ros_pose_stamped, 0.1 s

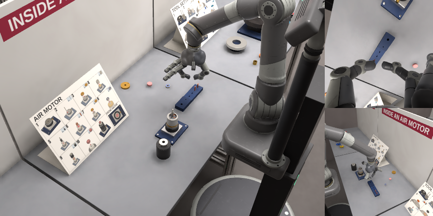R 456 -89 159, 0 -1 -100, 88 48 -1, 14, tips 0 -20 158, 30 124 157, 0 17 160, -30 124 157. Base. Camera -190 1100 1311, 40 -58 -71, -82 -57 1
pose: {position: {x: 0.4557, y: -0.0891, z: 0.1591}, orientation: {x: 0.509, y: 0.861, z: -0.005, w: 0.002}}
gripper: {position: 0.0140}
thumb: {thumb_x: 0.0000, thumb_y: -0.0201, thumb_z: 0.1579}
index: {index_x: 0.0303, index_y: 0.1242, index_z: 0.1569}
middle: {middle_x: 0.0000, middle_y: 0.0172, middle_z: 0.1602}
ring: {ring_x: -0.0303, ring_y: 0.1242, ring_z: 0.1572}
base: {forward: 0.0000, left: 0.0000, turn_left: 0.000}

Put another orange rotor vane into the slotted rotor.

pose: {position: {x: 0.4649, y: -0.1267, z: 0.1190}, orientation: {x: 0.586, y: 0.811, z: -0.007, w: 0.005}}
gripper: {position: 0.0141}
thumb: {thumb_x: 0.0000, thumb_y: -0.0200, thumb_z: 0.1579}
index: {index_x: 0.0303, index_y: 0.1244, index_z: 0.1576}
middle: {middle_x: 0.0000, middle_y: 0.0173, middle_z: 0.1601}
ring: {ring_x: -0.0303, ring_y: 0.1238, ring_z: 0.1573}
